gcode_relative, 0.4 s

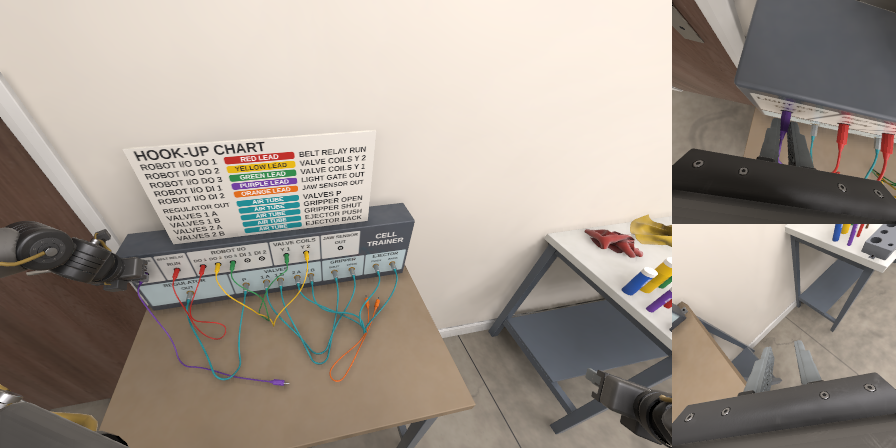R 464 -407 1075, 68 -10 -73, -15 -99 0, 30. L 432 670 1037, 43 23 -87, 46 -89 0, 12. Base. Head 16 40. Camera 129 22 1626, 74 22 -64, 28 -96 0

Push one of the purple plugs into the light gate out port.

T2 G91 G1 X-2.4 Y-1.2 Z-1.0 A-0.5 B1.0 C-0.3 S0.0
